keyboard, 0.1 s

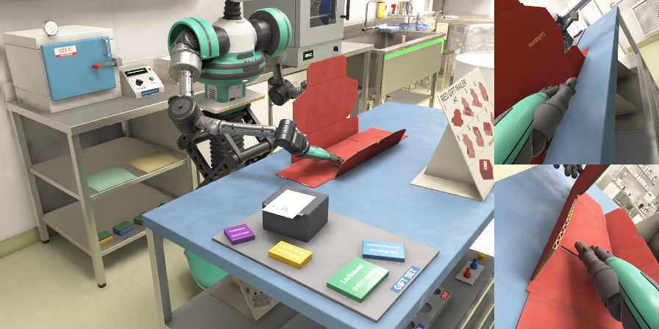R 191 600 1283, 11 99 7, 81 -13 57, 31, tips 57 103 74, 27 143 97, 4 155 100, -18 144 98, -40 123 85. L 266 554 1602, -5 96 -26, 22 26 94, 28, tips 56 -104 74, 26 -141 100, 4 -154 102, -18 -144 98, -39 -126 82. Base. Camera 1424, -1 39 92, 100 3 0

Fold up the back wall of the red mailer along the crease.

R> x15 thumb -3 1 0 L> d5 f3 w10 e1 little -1 1 0
